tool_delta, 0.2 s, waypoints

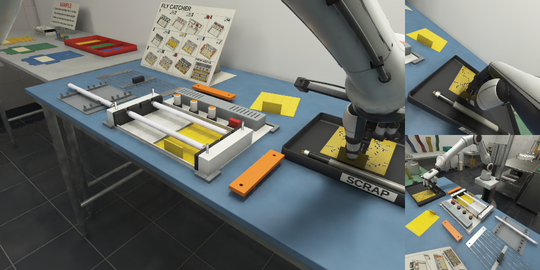R 346 337 516, 13 98 15, 63 -20 75, 0, tips 21 58 176, 34 76 177, 9 77 177, -14 61 79, -31 60 72. Base. Camera 380, 1 50 86, 100 -1 0

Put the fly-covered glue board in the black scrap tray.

R500500501500500500501t500499500i500501500m500501500r500500500l501500500 B500500500
